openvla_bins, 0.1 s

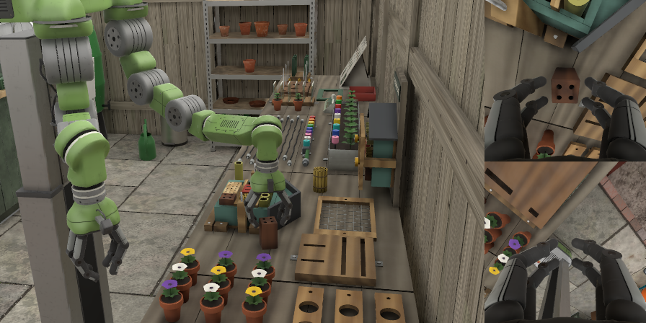R -279 208 1070, 4 93 36, -83 23 -52, 20, tips 19 -18 147, 18 18 147, -18 18 146, -18 -18 147. L 72 160 1519, 3 94 35, 99 -8 13, 58, tips 19 37 147, 18 -37 146, -18 -37 147, -18 37 146. Base. Camera 771, -3 -94 -35

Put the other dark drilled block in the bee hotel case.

128 128 128 128 128 128 41 128 128 128 128 128 128 128 128 128 128 128 128 128 128 128 128 128 128 119 128 128 128 128 128 128 128 128 128 128 128 128 128 128 128
